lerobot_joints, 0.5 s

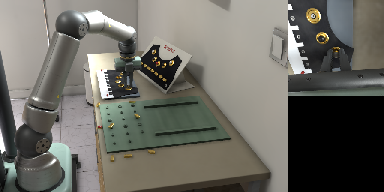R joints -36 25 14 91 -7 65 -38, 406 385 36, 0 0 -100, 100 0 0, 14. Torso joints 320. Camera 213 -959 671, 17 87 -45, 98 -19 0
{"j1.pos": -35.7, "j2.pos": 24.9, "j3.pos": 14.4, "j4.pos": 91.4, "j5.pos": -6.9, "j6.pos": 64.8, "j7.pos": -38.2, "grip.pos": 13, "t1.pos": 320.4}

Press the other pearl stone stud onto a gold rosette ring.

{"j1.pos": -35.8, "j2.pos": 25.1, "j3.pos": 14.4, "j4.pos": 91.8, "j5.pos": -6.9, "j6.pos": 64.1, "j7.pos": -38.2, "grip.pos": 26, "t1.pos": 320.6}
